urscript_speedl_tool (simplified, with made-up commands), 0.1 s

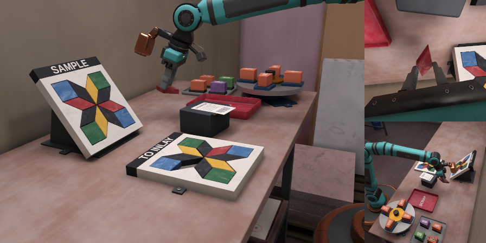R -59 237 1041, -35 93 12, -31 1 -95, 37. Camera 367, -1 34 94, 100 3 0

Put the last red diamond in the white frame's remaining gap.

speedl(in_tool([0.055, 0.183, -0.036, -0.24, 0.00, -0.65]), a=5)
rq_move(189)
